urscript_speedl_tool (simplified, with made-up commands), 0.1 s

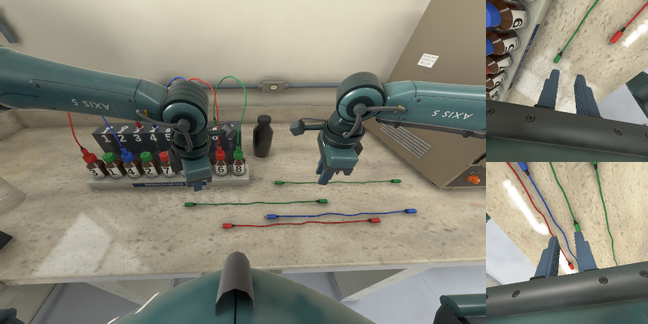R 204 302 291, 8 99 11, 15 -12 98, 23. L -117 302 272, -16 97 18, 38 23 -90, 23. Base. Camera 462, 0 66 75, 100 0 0

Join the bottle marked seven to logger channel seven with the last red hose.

right: speedl(in_tool([-0.155, -0.038, 0.126, 0.05, -0.50, -0.17]), a=5)
right: rq_move(202)
left: speedl(in_tool([0.085, 0.094, 0.076, -0.08, -0.30, 0.39]), a=5)
left: rq_move(201)
set_base([0.000, 0.000, 0.00])
